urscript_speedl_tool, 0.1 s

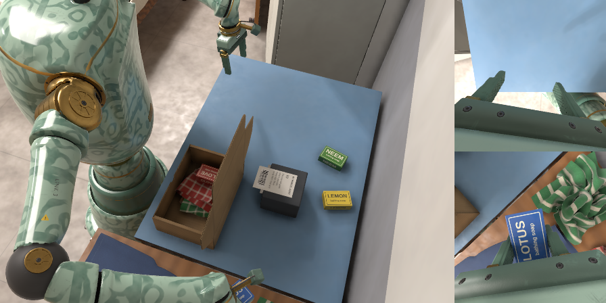R 15 927 221, 21 96 19, 66 0 -75, 51. L 30 931 1004, 14 99 -9, -52 0 -85, 90. Base. Camera 1063, 0 83 56, 100 0 0

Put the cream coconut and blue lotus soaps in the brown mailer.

speedl(in_tool([0.000, 0.000, 0.000, 0.00, 0.00, 0.00]), a=5) # right
rq_move(149) # right
speedl(in_tool([0.000, 0.000, 0.000, 0.00, 0.00, 0.00]), a=5) # left
rq_move(47) # left
set_base([0.008, 0.021, -0.29])
